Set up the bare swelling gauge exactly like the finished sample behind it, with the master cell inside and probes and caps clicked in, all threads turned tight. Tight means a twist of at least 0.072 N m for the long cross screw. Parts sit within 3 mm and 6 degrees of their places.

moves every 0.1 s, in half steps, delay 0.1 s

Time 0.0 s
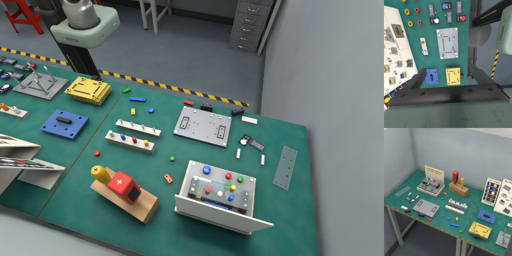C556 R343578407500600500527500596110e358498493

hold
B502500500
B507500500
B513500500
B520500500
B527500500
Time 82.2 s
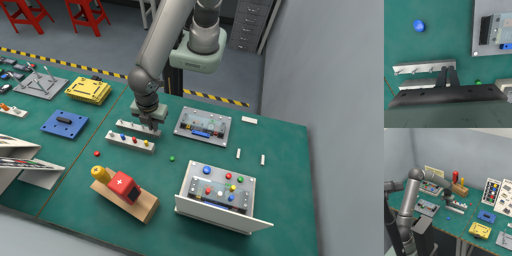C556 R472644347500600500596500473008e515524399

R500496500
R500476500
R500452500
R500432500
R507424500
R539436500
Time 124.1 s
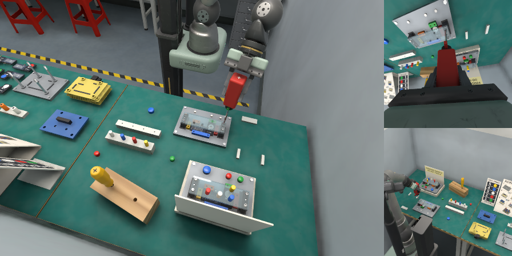C556 R536603349472582450588501452042e544500450

hold
R498516499
hold
R498516499
hold
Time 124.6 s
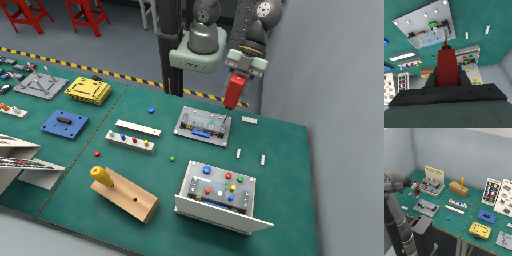C556 R536603349472582449588501453041e544500450

hold
hold
hold
hold
hold
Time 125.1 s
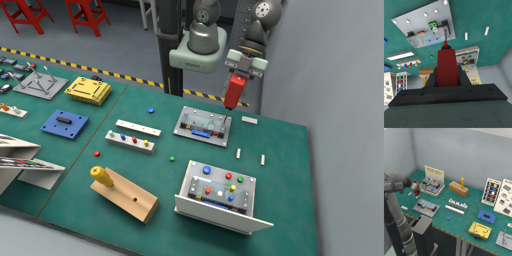C556 R536603349473582449589501454042e543500450

R500506500500504500500
R500496500500500500500
R500478500
R498460496
R491466474500502500500
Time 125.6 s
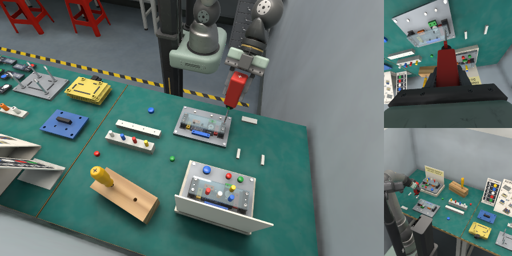C556 R537601349473582449589501454042e542500451

R485488454500504500500
R488506460500504500500
R492514483
R498518496
R500522500
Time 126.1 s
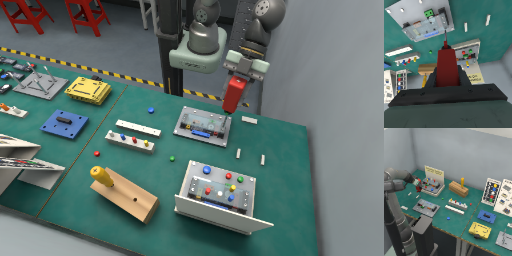C556 R534600342472582450588501452042e545501446

R502522501
R502518501
R500518500
hold
hold
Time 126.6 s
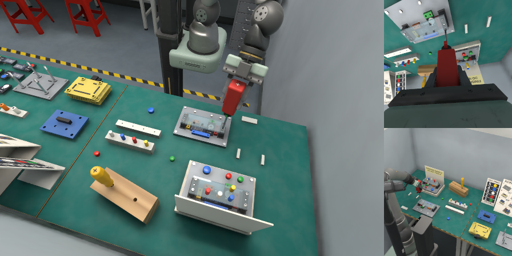C556 R534602342472582450588501452042e547502445

R498518499
hold
hold
hold
hold
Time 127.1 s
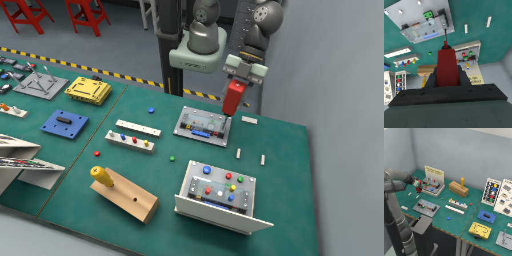C556 R534603342472582450588501452042e547502445

R498518499
hold
hold
hold
R498518499
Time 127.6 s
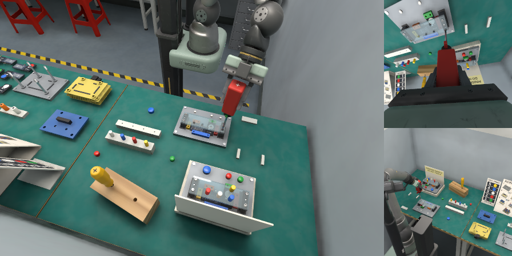C556 R534603342472582450588501452042e547502444

hold
hold
hold
hold
hold
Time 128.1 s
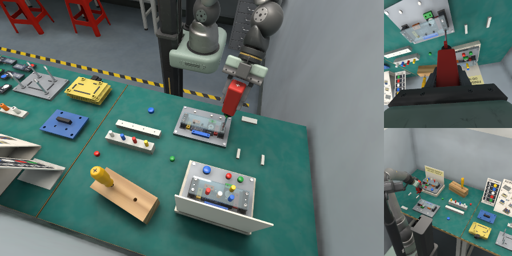C556 R534603342472582450588501452042e547502444

hold
hold
R498516499
hold
hold
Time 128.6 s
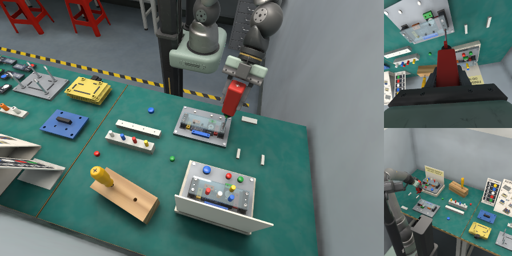C556 R534603341472582450588501452042e547502444

R500516500
hold
R500514500500500500490
R499514502499502497490
R497514501499502497490
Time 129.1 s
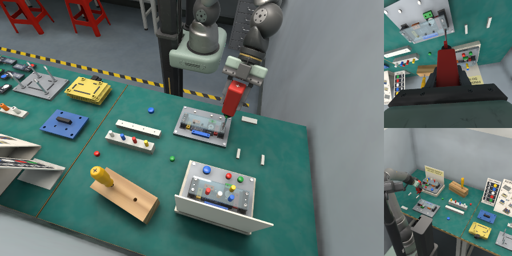C556 R534603341472582449588501453042e548503444

hold
hold
R499514502
hold
hold
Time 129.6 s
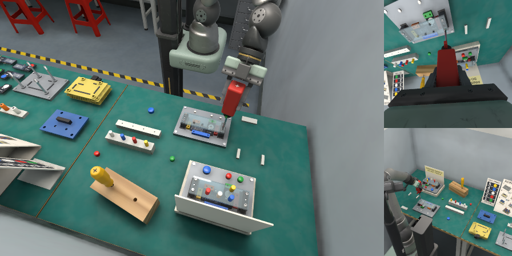C556 R534603341473582449589501454042e547502444

R500506500500504500500
R500494500500500500500
R498474499
R490452490
R460458466500502500500
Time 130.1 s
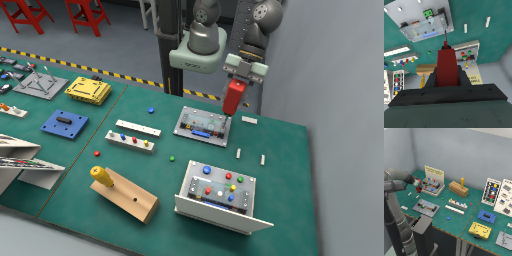C556 R534600341473582449589501454042e545502445

R433478438
R418492425
R413494421
R411496420
R411498420
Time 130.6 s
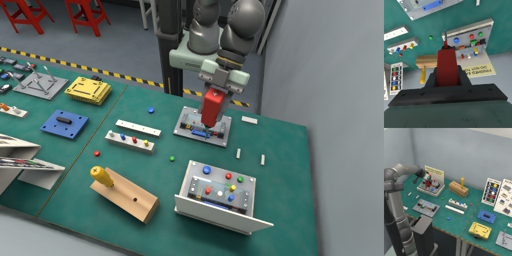C556 R514595323473582450588501453042e541504434

R413496421
R413496421500502500500
R413498421
R413498421
R413496421
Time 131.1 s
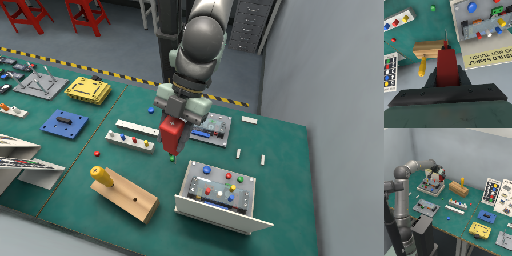C556 R490595301472582450588501452042e531513413

R414496420
R416498421497500501500
R422498430
R446508451
R473516472
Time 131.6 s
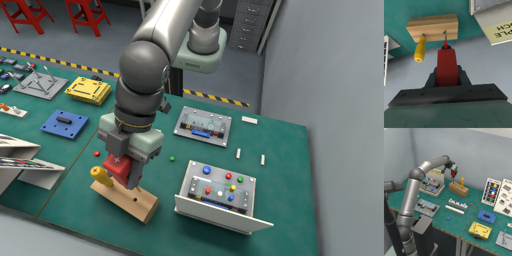C556 R467595281472582450588500452042e516528395

R492512487
R498502496500502500500
R502498501
R502498501500500500500
hold
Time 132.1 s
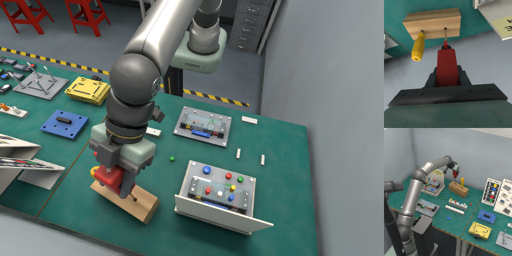C556 R465598279472582450588500452042e513533391

hold
R502498501
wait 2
R502504501
R503512499
R501520498
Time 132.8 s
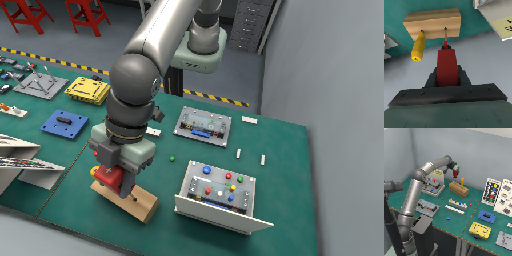C556 R465598279472582450588500452042e513533391

R500526500
R499540502
R501550503
R500550500
R502540501
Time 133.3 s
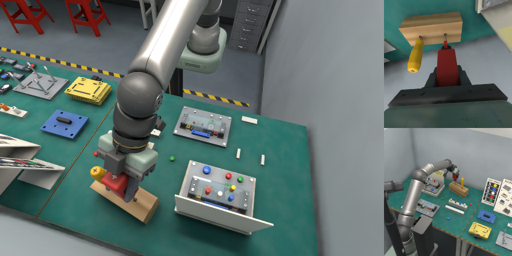C556 R465608278472582450588500452042e513535389

R502530501
R502520501
R500508500
hold
hold
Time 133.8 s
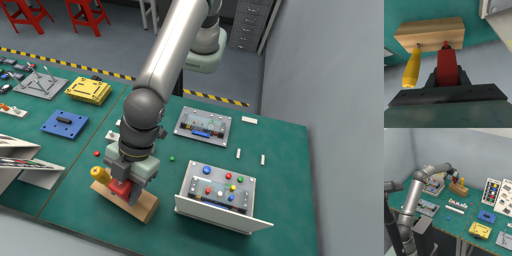C556 R465616278472582450588500452042e513538387

R502500501500498500520
hold
R499500502500500500500
hold
R502500504
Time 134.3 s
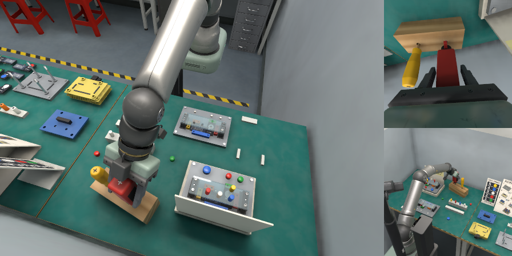C556 R465616278472582450588500452062e513538388

R513494521
R522484542
R532476563
R533478576503500499500
R508500588512496493500
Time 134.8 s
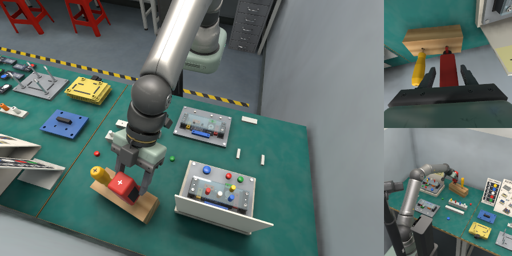C556 R470613287472582449588500452062e517529394

R476526595523490487460
R448544598533488484500
R437552595538486483500
R431558594540484484500
R430558595540486484500
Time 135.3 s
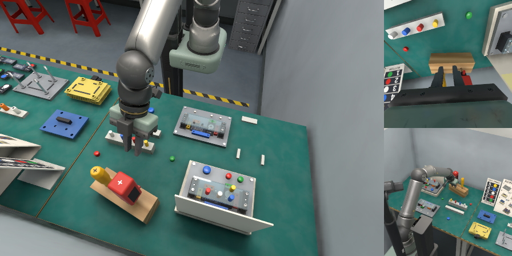C556 R463619312485593467592501460022e506521403

R433552595537486484500
R439550586535486488500
R457546560524490492500
R477540530514496497500
R492524512506500499500
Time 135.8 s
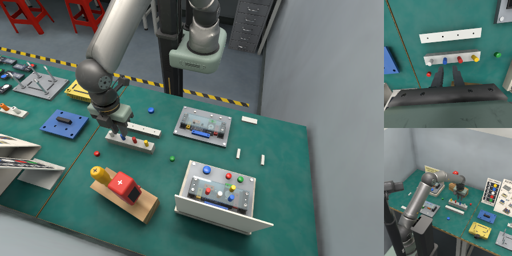C556 R446634335499600497596500473022e491529401

R498508503
hold
hold
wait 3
R500512500
R500526500
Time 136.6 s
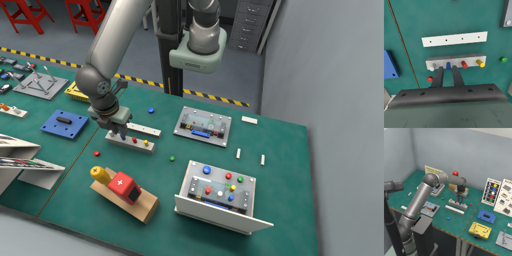C556 R445637337500600500596500473022e490531400

R501530498
R503524499
R502514501
hold
hold
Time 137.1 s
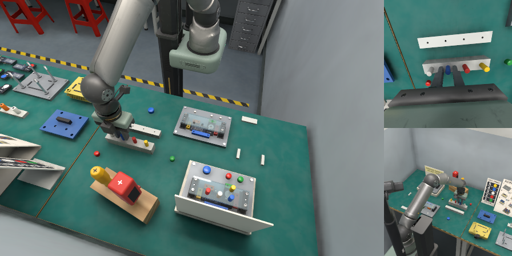C556 R446643337500600500596500473022e489533398

R500500500500500500478
hold
hold
hold
R500496500
R500476500
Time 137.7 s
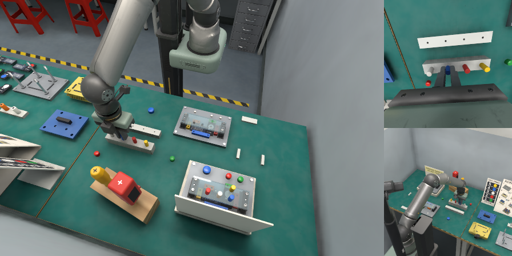C556 R446643337500600500596500473011e489533398

R500450500
R500426500
R509418501
R546436507e529458532
R588462514
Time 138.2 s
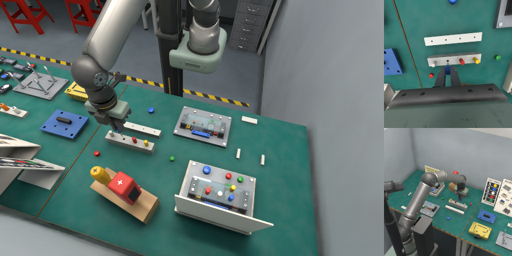C556 R446628337500600499596500473011e492527402

R611480518
R619490518
R620494519
R623494518
R623492518
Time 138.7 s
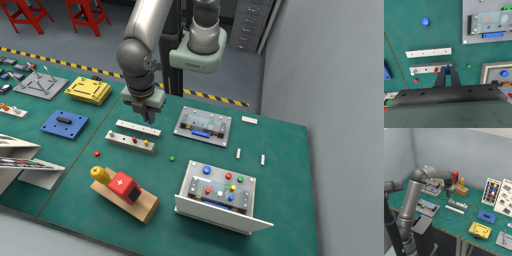C556 R475622341500600499596500473011e508515411

R620492519
R620494519
R620494519
R619496518
R610500517
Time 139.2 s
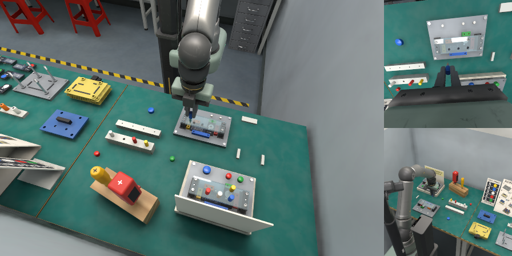C556 R509620346500600500596500473011e522509419

R573520511e517500500
R532544507
R506552502
R503546499
R500536500
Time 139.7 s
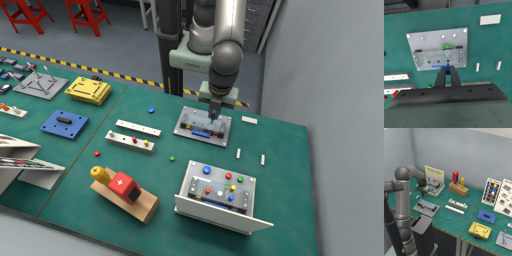C556 R525628349500600500596500473011e527510418

R498528499500502500500
R498518499500518500500
R500508500500536500500
R500506500500544500500
R500506500500542500500
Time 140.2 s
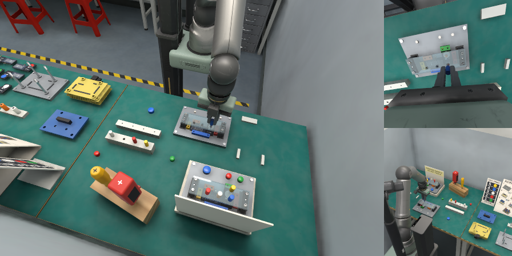C556 R525634349500600500591500460011e528512414

R498504499500526500500
R500500500
R500500500500502500500
hold
hold
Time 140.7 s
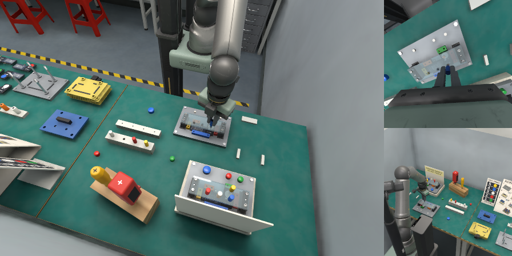C556 R525635349500600500581500442011e530513413

R500512500
R500524500
R500526500
R500522500
hold
